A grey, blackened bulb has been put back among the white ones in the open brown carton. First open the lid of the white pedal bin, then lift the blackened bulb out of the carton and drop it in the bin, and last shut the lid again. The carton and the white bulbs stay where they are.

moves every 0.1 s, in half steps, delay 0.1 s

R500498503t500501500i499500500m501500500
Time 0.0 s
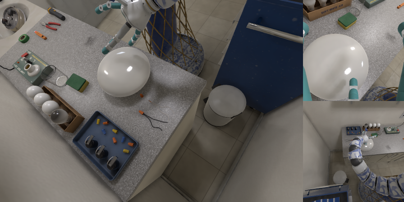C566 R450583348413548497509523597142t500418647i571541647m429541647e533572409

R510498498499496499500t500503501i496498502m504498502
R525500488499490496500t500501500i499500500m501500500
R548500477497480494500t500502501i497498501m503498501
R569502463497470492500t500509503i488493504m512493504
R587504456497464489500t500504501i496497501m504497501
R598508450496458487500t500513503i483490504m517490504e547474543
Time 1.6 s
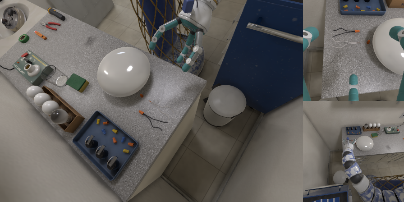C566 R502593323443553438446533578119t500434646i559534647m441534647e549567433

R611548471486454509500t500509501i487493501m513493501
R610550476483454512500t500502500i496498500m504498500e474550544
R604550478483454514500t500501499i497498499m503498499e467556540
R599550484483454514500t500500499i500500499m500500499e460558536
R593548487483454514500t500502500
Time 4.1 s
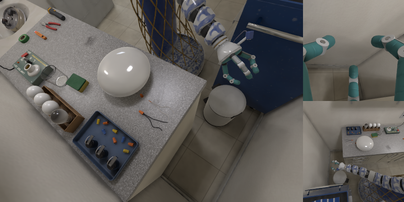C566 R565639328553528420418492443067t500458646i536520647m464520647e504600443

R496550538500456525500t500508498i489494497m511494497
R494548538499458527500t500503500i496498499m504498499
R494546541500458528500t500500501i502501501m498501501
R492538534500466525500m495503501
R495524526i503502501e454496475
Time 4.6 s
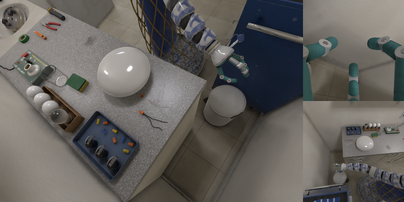C566 R565649336567539436439479423058t500462647i531518646m469518646e493601438

Re463496481
Re467496482
Re473496482
R500500503500498500500t500501500m501499501
R499510513499490507500e470494479
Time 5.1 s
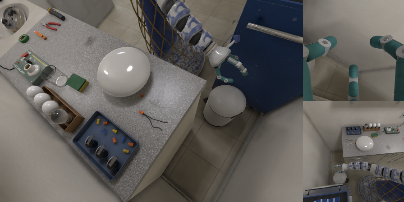C566 R564651338569543441446476419061t500462647i533519647m466519646e486600435

R493522524499480516500i499500500m501499500
R491532536499470524500
R487538543499466530500
R485540547499464533500
R482538547498466534500
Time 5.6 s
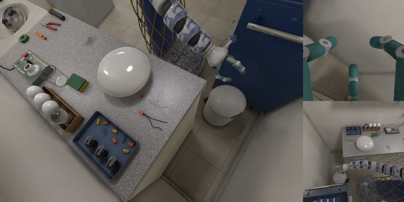C566 R563657343571551452462470412059t500462647i532519647m468518647e479598430

R482538550496466535500
R481538551495466534500
R484536554494466535500
R483536555492468537500
R484536557491468538500
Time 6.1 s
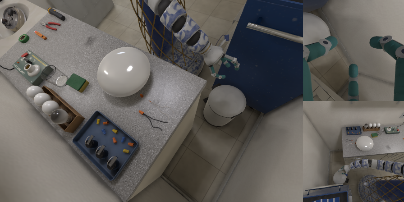C566 R560664353567565465490461408059t500462647i532519647m468518647e475595428

R484538560489470537500
R484536560488470536500
R488534561484470534500
R490532562481470534500e499500527
R493532565478470531500e499502533
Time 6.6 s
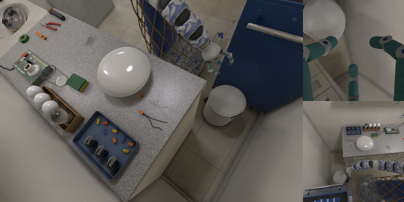C566 R556672366555578472522454414059t500462647i532519647m468518647e475594432

R490532568476470530500
R488534570475470529500
R488534572474470524500
R490534571472468523500e491508555
R490530568472468517500e487508551
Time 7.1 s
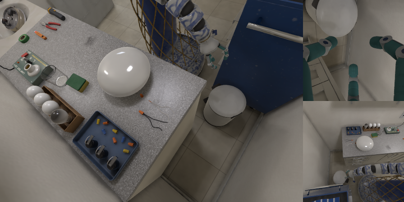C566 R554679377547583469544447428059t500462647i532519647m468518647e474595442

R493528562472470515500e482506544
R492524554478474512500e484506540
R494520547482480510500e486504534
R495512531487486507500e493504524
R497506517
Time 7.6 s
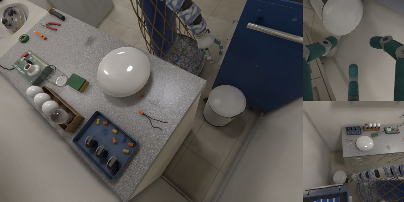C566 R552684388545581463561442446059t500462647i532519647m468518647e472597449

hold
hold
hold
hold
R501504501e499506499
R501514501e499516499
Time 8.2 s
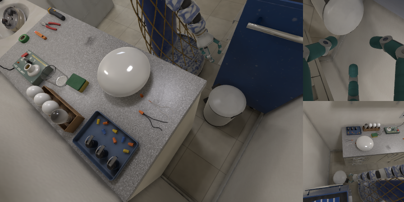C566 R552684389545581463563441449059t500462647i532519647m468518647e472597450

R501520501e499522499
R501518501e499518499
Re500510500
hold
hold
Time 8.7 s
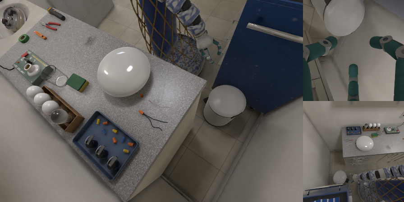C566 R552687389545581463563441449059t500462647i532519647m468518647e472600450

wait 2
Re493498487
Re487498479
Re481496471
Re483496469
Re484494468
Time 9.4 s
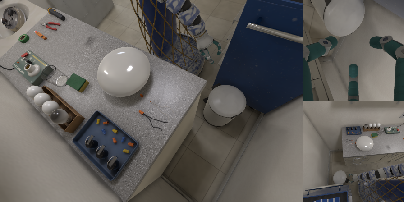C566 R552687389545581463563442449059t500462647i532519647m468518647e470599447

Re484494468
R507508498497500494500
R513524496493500490500
R520544491486500483500e526532525
R527558490481500479500
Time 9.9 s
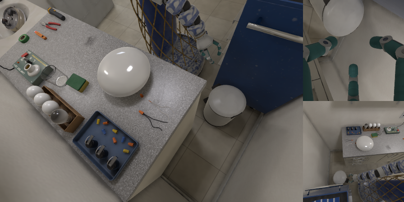C566 R553689389547579461561439450059t500462647i532519647m468518647e470601445

R530568492480500475500
R531568497480500475500
R531564497481500476500
R530560498483500478500
R500500503500500500500
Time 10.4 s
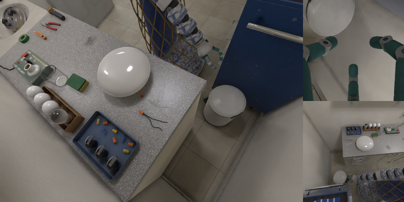C566 R558699386557568453552426457059t500462647i532519647m468518647e479607451

hold
hold
hold
R499500501
R499500499
R497504489499496501500
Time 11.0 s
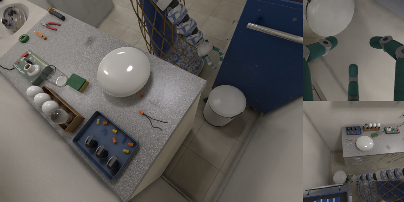C566 R557699386557568453552426457059t500462647i532519647m468518647e479608451

R498508479500492500500
R498514470500490500500
R501518470500488500500
R505520477496494496500
R513524490491500492500
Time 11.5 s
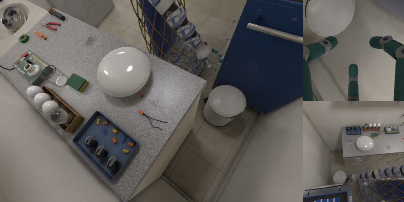C566 R557701382559567456554426460059t500462647i532519647m468518647e477608442

R519530510488506486500
R522532524487508485500
R523530528487508485500
R523524525490506487500
R516514515493504490500
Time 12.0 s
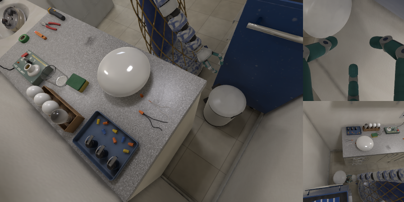C566 R560707384563559449546419464059t500462647i532519647m468518647e489613450

R510506510
hold
hold
hold
hold
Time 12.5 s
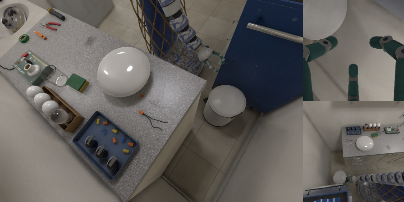C566 R562708385564555447543417465059t500462647i532519647m468518647e492614450

R500502500
R500510500e499510499
R500520500e499522499
R500534500e497536500
R501546501e499548499
R501560501e504556496
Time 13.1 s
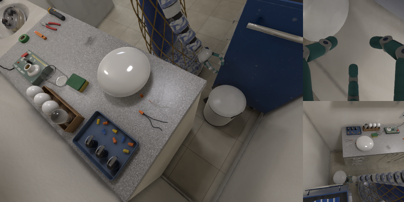C566 R562713385564555447543417465059t500462647i532519647m468518647e492618450

R501568501e508562491
R500570500e508562491
R500566500e506562494
R500562500e501560499
R501560501e500560500
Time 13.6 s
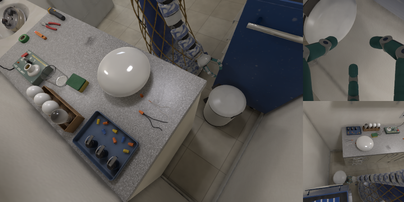C566 R562726385564555447543417465059t500462647i532519647m468518647e493630448

R501560501e500560500
R501558501e496560501
R499560501e500562500
R499558501e499560501
R500558500e500558500
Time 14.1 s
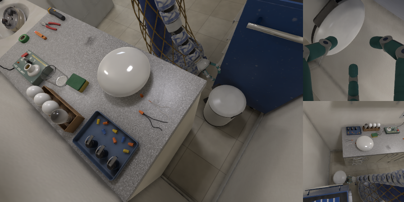C566 R562737385564555447543417465059t500462647i532519647m468518647e493642449

R501558501e500558500
R501558501e499558499
R501556501e499558501
R500558500e499558501
R500558500e499560501
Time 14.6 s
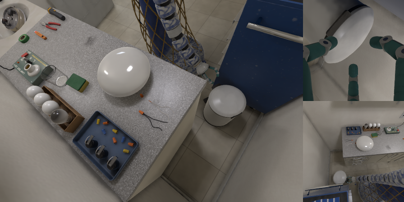C566 R562748385564555447543417465059t500462647i532519647m468518647e493653449

R500558500e499560501
R500558500e497560500
R500552500e493558504
R500544500e489554509
R501530501e492540509
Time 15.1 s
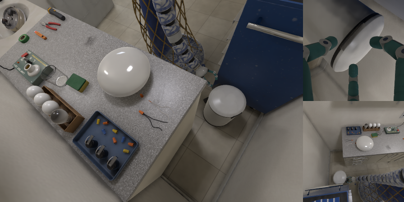C566 R562759385564555447543417465059t500462647i532519647m468518647e492664449

R501518501e494524506
hold
hold
hold
hold
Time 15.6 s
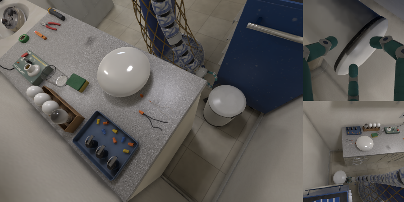C566 R562761385564555447543417465059t500462647i532519647m468518647e492667450

R501500499
R508500489499500499500
R519500477496500496500
R528502466496500493500
R533500460496500493500
R530492463497500494500
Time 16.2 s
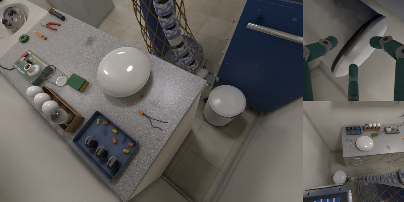C566 R566761381566552446540415467059t500462647i532519647m468518647e496668445

R522484471499502496500
R515472479501502496500
R510462484504500499500
R505454489510500501500
R504446490516500504500
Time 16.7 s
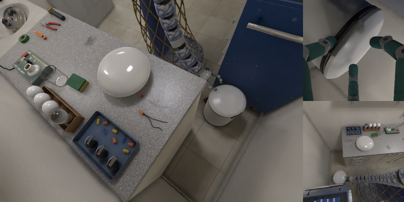C566 R568756376566553447539415464060t500461647i532519647m468518647e494667444

R508438486520502505500
R510432481523502505500t500502499
R509426476526506508500
R512416470528508508500
R519404463530510509500
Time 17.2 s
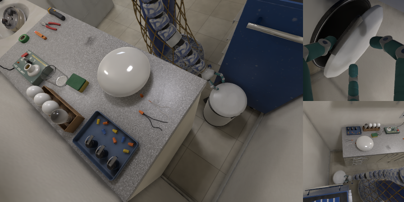C566 R569744372563563454541423451059t500462646i532519647m468518647e482660436

R522396457530512507500
R527388449527514504500t500502500
R530388440526516502500
R529392433524518504500
R531396425520520502500
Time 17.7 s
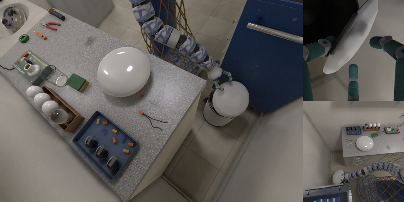C566 R574724362556573461538435434059t500462647i532519647m468518647e478646414

R531402419514520503500
R534406410510520501500
R537414402509520503500
R541422395507520504500t500502499
R541432392507520507500e571460427
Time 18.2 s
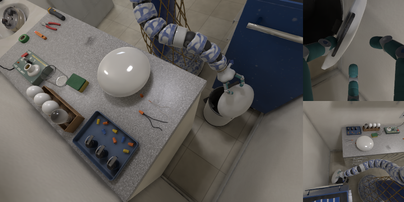C566 R580707344550577461530442425059t500462647i532519647m468518647e486636399

R542442393504520507500e577462427
R539452399504518507500t500502500e578470434
R534466413503514506500e568476444
R531472427503510506500e561482457
R524482443501508504500e550488465
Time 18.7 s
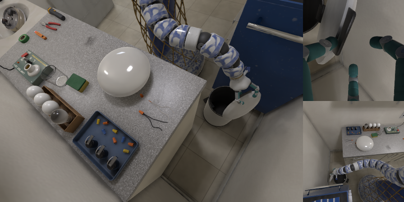C566 R588699326543580458524446420058t500464646i532519647m468518647e500630386

R520486450
R519488454501506501500
R512484467t500500501
R500470489t500499500
R485452510
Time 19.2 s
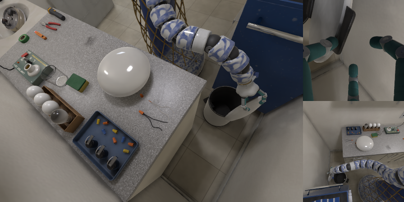C566 R590696318540582458522447418058t500463647i532519647m468518647e506628382

R472432529t500499500
R465426539
R464432540
R471444533
R482466522
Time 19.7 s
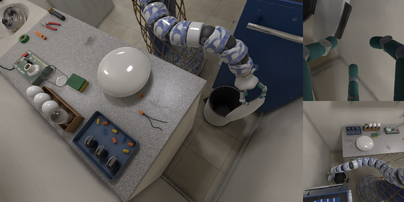C566 R585684323540581458522447418059t500462647i532519647m468518647e497622383

R492482511
hold
hold
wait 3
R500496503
R500494503
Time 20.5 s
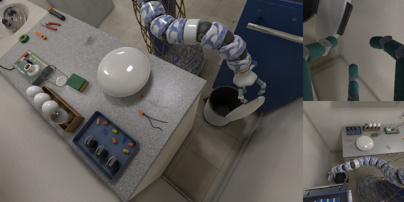C566 R584682324540581458522447418059t500462647i532519647m468518647e496621383

hold
hold
hold
hold
R496482490499504501500i501500500m499501500
R490462476496510504500t500498500i502500500
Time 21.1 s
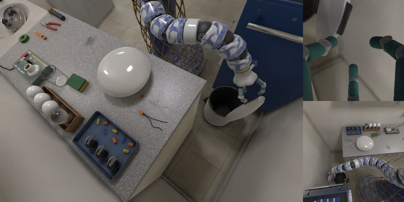C566 R584681324540582458522447418059t500462647i532519647m467518647e496621383

R484434456492516506500m499501500e508464477
R478412440490520507500t500498500i502501500m498501500e511452469
R473394427490524507500e513442460
R470382418489524506500t500498500i502501500m498501500e516440454
R466376414490524507500e516438452
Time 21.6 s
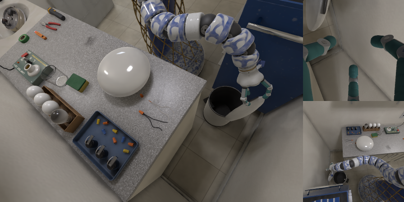C566 R579665313531580449514443419064t500460647i535520647m465520647e498612377

R466372411489524506500t500498500i502501500m498501500e516434449
R462372413492522506500m498501500e512432447
R459374416492522506500t500498500i502501500m498502500e515438450
R455372414493518504500t500498500m498501500e513440446
R450376416493518504500t500497500i502501500m498501500e506440450
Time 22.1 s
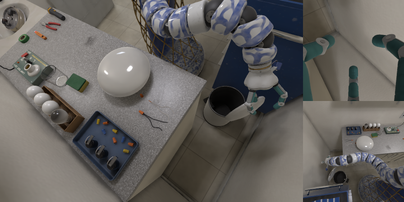C566 R572641295520578441504439421069t500457647i537521647m463521646e501600367

R445376416492514503500t500498500i502501500e498436448
R439378419492514503500t500498500i502502500m498501500e486428451
R434380422490510502500m498501500e475430454
R425380425490510502500t500498500i502501500m498502500
R417386431492508500500m498501500
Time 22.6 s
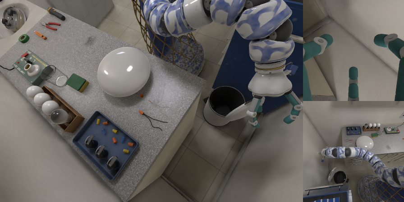C566 R561618279514575436499435424075t500454647i539523647m461523646e498587358

R408388436492506500500t500498500i502501500m498501500e453446465
R399390444492504500500t500498500e442450471
R389398451492504500500t500497500i502501500m498501500e429452479
R378406460492504500500t500498500i502501500
R371412467490506499500t500498500i502501500m498501500
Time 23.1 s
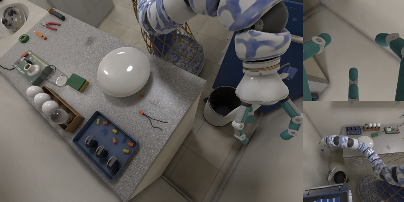C566 R541598267512572432496432427081t500451647i542524647m458524646e487577352

R364422477490506499500i502501500m498501500
R358432485492506500500t500498500i502501500m498501500
R353440494492508500500i502501500m498501500
R350448500493510499500t500498500i502501500m498501500
R347458508493512499500
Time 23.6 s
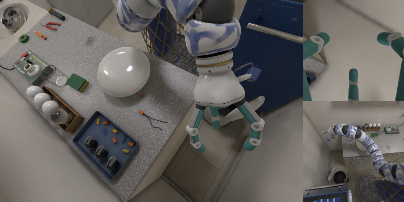C566 R514585264509568428493428431086t500449647i544525647m456525646e467570354

R346468513494514500500e392478546
R343478518496516501500
R345484522499518501500
R345492528500518500500
R345498531501520499500
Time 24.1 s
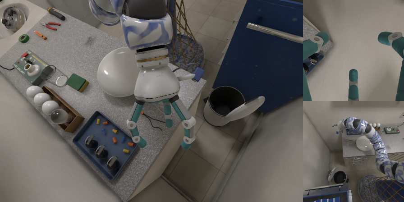C566 R484581266501567425486426434087t500448647i545526647m455526646e447567363

R346506535501520499500
R348510539501522499500
R349516544503522497500
R351520548504522496500
R352524549504522496500
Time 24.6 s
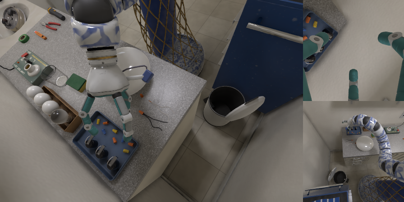C566 R451584274492568427474428436087t500448647i545526647m455526646e432568375

R354526553506524494500
R355528555507524496500
R357530556510524496500
R357532556511524497500e453516543
R357534556514524497500e455512535
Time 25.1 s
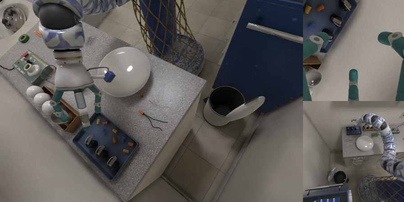C566 R426589283484572432463432437087t500448647i545526647m455526646e420570386

R358536558518524498500e462504528
R361534558521524501500
R368530556527524504500
R381528552528524505500
R400524546528520505500
